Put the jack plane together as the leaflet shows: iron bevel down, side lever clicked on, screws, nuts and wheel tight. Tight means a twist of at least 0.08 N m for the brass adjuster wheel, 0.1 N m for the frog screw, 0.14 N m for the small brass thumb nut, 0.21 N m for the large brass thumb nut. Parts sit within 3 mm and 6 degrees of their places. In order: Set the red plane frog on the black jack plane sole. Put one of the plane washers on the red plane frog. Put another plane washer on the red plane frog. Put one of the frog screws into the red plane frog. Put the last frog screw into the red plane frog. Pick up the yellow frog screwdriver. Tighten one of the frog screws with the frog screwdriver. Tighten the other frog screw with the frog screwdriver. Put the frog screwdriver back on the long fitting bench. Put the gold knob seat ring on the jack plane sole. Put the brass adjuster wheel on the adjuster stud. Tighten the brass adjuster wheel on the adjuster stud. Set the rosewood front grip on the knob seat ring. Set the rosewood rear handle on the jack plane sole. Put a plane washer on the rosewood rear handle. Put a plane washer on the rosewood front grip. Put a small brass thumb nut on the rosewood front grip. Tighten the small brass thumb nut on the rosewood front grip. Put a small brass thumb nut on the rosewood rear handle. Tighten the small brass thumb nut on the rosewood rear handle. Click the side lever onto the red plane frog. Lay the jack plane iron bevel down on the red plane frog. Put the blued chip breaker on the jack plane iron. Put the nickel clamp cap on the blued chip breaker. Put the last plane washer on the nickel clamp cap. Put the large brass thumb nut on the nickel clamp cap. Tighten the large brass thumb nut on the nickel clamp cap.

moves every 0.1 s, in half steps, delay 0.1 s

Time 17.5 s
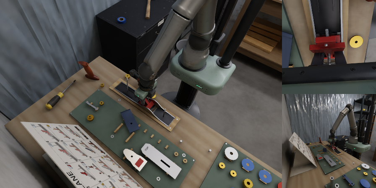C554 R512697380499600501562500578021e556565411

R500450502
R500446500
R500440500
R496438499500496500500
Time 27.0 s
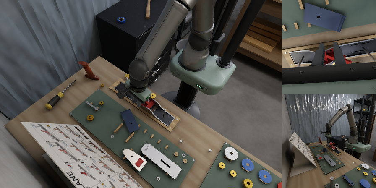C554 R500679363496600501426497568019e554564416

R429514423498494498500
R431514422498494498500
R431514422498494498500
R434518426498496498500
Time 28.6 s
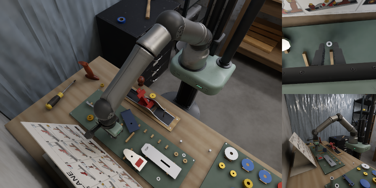C554 R474697334500600500422500562019e529594392

R498516500
R500514500
hold
hold
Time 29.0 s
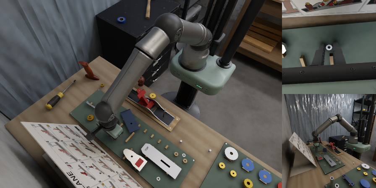C554 R474701334500600500422500562019e528596391

R500504500500500500497
hold
R500504500500500500497
hold
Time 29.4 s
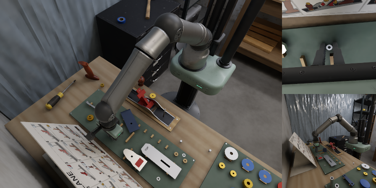C554 R474701334500600500422500562013e528596391

R500504500500500500497
hold
hold
R500504500500500500496
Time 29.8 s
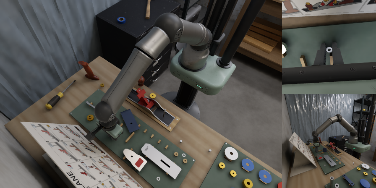C554 R474701334500600500422500562013e528596391

R500504500500500500509
hold
hold
hold
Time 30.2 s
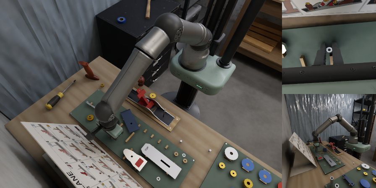C554 R474701334500600500422500562013e528596391

hold
R502472502500500500506
R508442510
R531436535502496500500
R555450559504494501500
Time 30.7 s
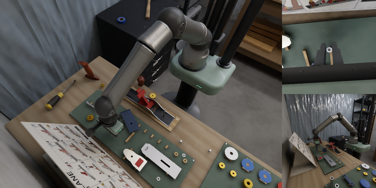C554 R476693336500600500422500562012e530592393

R566460572504494501500
R569466576504494501500
R569468578504492501500
R569468576504492501500
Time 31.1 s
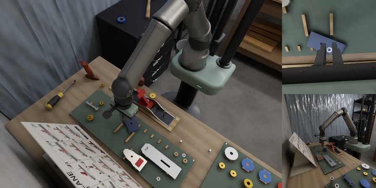C554 R491684352498600502419497558012e541576404

R569468576504494499500
R568472576506494499500
R561494568504494501500
R549520556504496501500
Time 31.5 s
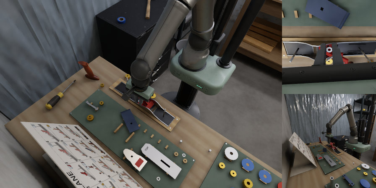C554 R506678369497600505416495554012e554564417

R526542532
R506554511
R498546502
R498526502
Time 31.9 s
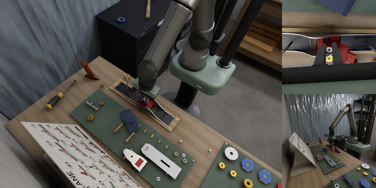C554 R511688375497600506415494552012e555563418

R500512502
hold
hold
hold
R500478498
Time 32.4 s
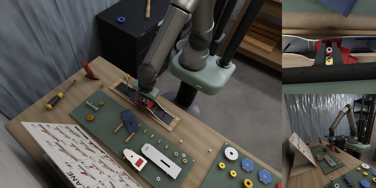C554 R510690375497600506415494552012e554564416

R500454498
R500438500
R493438494
R472464467498498498500
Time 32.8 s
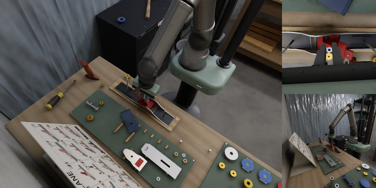C554 R510681375497600506415494552012e558562421

R450498438
R438520425498500498500
R438528425496500499500
R438530425
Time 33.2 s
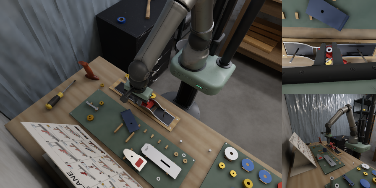C554 R501678364499600505415496552012e551566414

R438530425496500501500
R438530425494500499500
R438532425
R438534425496500499500
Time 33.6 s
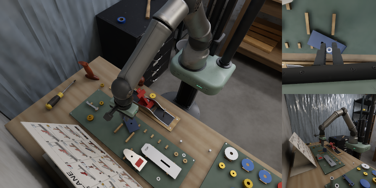C554 R487685347500600503415498552012e539578402

R441536430496500501500
R457548452
R477558473
R490546488
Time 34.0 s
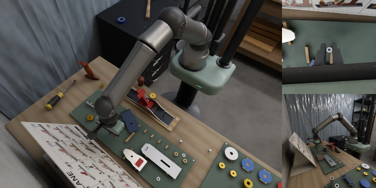C554 R475694333500600501415500552012e529593392

R497526495498500500500
R500510500
hold
hold
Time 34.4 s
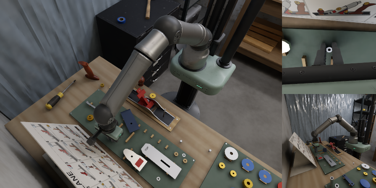C554 R474700331500600500415500552012e527597390

hold
R500500500500500500514
R500500500500500500506
R500500500500500500497
hold
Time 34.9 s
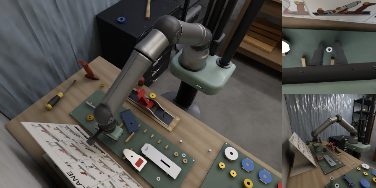C554 R474700331500600500415500552018e527597390

hold
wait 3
R502474502500506500497
R503450505500510500500
R503450507500514500500
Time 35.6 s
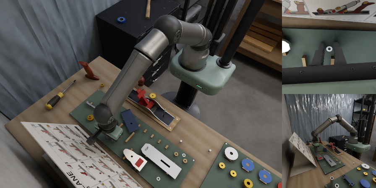C554 R474698332500600500416500554018e528596390

R503468507500518500500
R503490503500512500500
R502506500
R498510500
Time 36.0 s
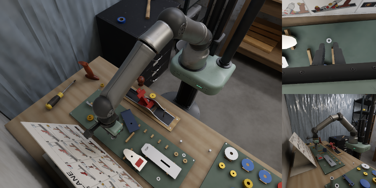C554 R475691333500600500422500562018e530592392

hold
hold
hold
R500520500
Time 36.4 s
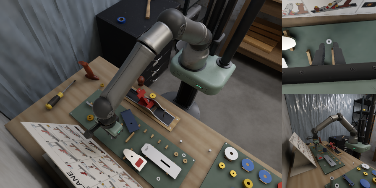C554 R475692333500600500422500562018e530592392

R502538500
R500536500
R500524500
R500518500
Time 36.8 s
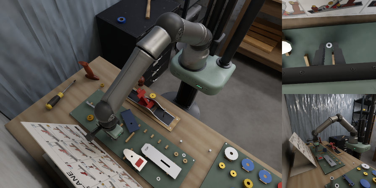C554 R475698333500600500422500562018e529595390

R500516500
hold
hold
R500504500500500500497
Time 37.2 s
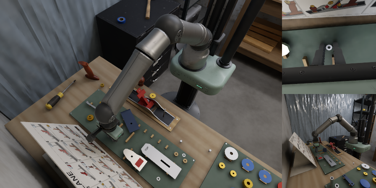C554 R475701333500600500422500562018e528596390

hold
R500504500500500500497
hold
hold
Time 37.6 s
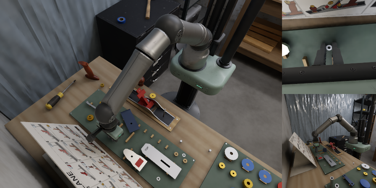C554 R475701333500600500422500562013e528596390

hold
R503472503500500500497
R508442510
R531436535502498500497
R554450563504494501497
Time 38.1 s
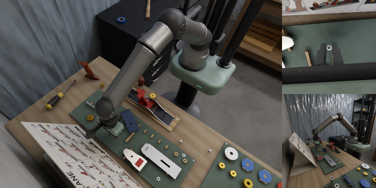C554 R476693335500600500421500562013e530592392

R566460575504492501500
R569466580504494501500
R569468580504494501500
R569466580504494501500
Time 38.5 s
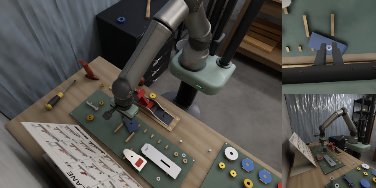C554 R491684352498600502419497558013e541576403

R567468578504494499500
R567472578504492499500
R560492572504494501500
R549518560504496501500
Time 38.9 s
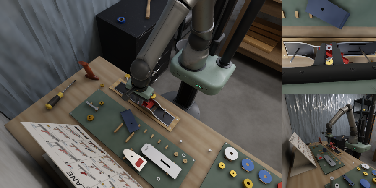C554 R506678369497600504416496553013e554564417

R526544532
R508556512502498498500
R500546502
R498526502
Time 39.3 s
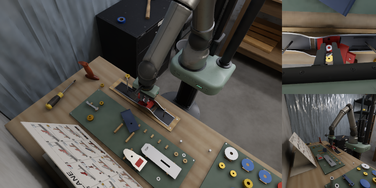C554 R511688375498600506415495552013e555563418

R500512502
hold
hold
hold
R498508500
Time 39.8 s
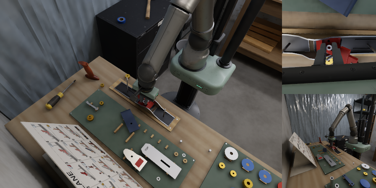C554 R511690375498600506415495552013e554564416

R498516500
R500520500500506500500
R502520502500510502500
R500520502500512502500
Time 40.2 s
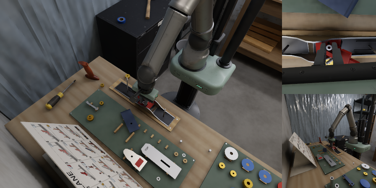C554 R510693375498600506416495553013e552565414

R500518502498514500500
R500516500498512500500
R498514500
hold
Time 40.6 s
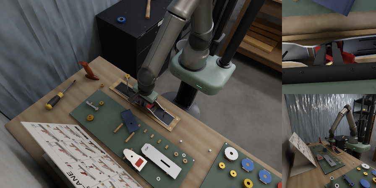C554 R510697376498600506421495561013e551567412

hold
R498502500500500502503
hold
R500502498500500500500
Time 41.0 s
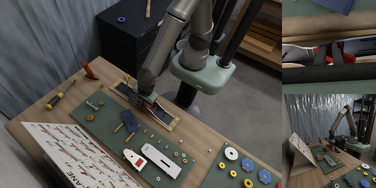C554 R510698376498600505421495562015e550567412

hold
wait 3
R500492498500496500500
R500480498500492498500
R501470496500486498500
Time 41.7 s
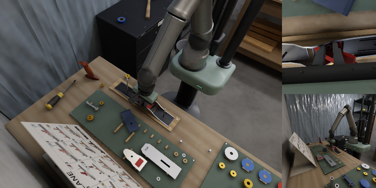C554 R510697376497600506420495560015e551567412

R499466496500482500500
R498458498502488500500
R500446498
R503438497
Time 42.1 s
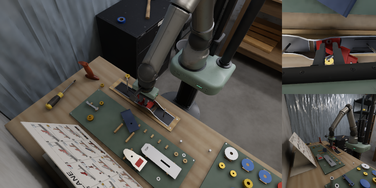C554 R510688375497600506415494552016e554564416

R508436491
R530454466498502500500
R554478440496504499500
R567498426498506500500
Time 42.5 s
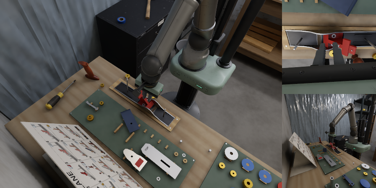C554 R515676370497600505415495553016e560561422

R572508423498506498500
R572514423497506497500
R570512423496506499500
R570512423496506499500
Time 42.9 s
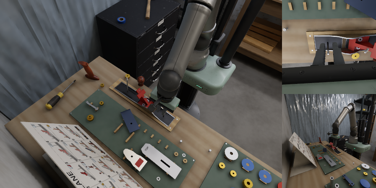C554 R531678352499600503418497557016e563562415

R570512423496506499500
R570512423497506497500
R567518428497506497500
R551536445
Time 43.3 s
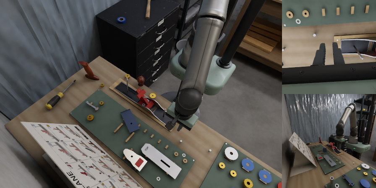C554 R546681335500600501421499561016e565566405

R532550466498502500500
R514544485
R503526497
hold
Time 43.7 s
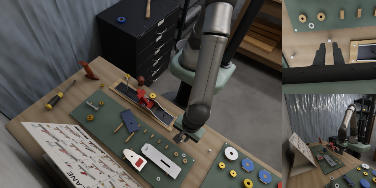C554 R553690329500600501422500562016e566571396

R498502502
hold
hold
R500520500
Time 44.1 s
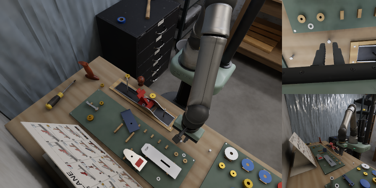C554 R552690329500600500422500562016e566572395

R500538502
R500536502
R500524502
R500518500
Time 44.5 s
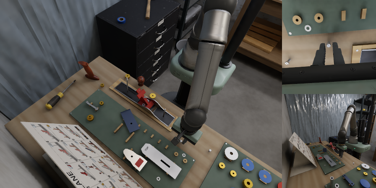C554 R552697329500600500422500562016e565574392

R500514498
R500508500
hold
hold
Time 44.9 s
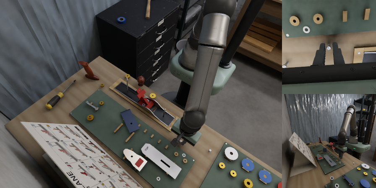C554 R552700329500600500422500562016e564575390

R500500500500500500497
R500500500500500500496
hold
R500500500500500500497
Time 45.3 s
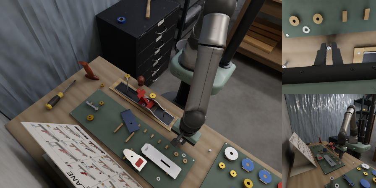C554 R552700329500600500422500562012e564575390

hold
hold
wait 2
R498470500500500500497
R492442507500500500506
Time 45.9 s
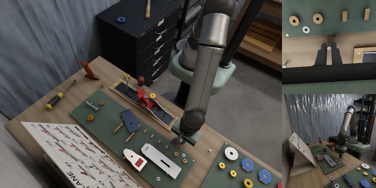C554 R552699329500600500422500562009e564575390

R465444527500498502500
R438462548
R423472561502496500500
R421478563
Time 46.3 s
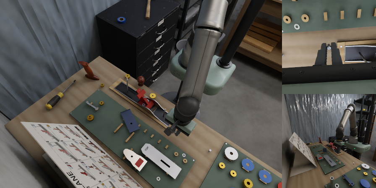C554 R543688337499600500421499561009e564569400

R421482563502496502500
R421482563
R421482563502496502500
R421482563503496503500
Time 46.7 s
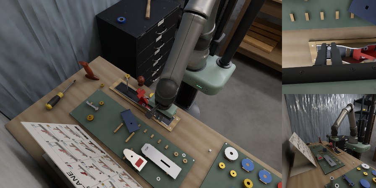C554 R525684351498600501419498559009e559565409

R421482563
R423490561502498502500
R441514547502496502500
R461536530
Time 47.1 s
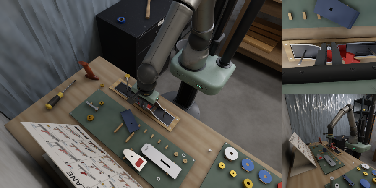C554 R508681365496600502418496557009e555564416

R481530514
hold
hold
R500500500
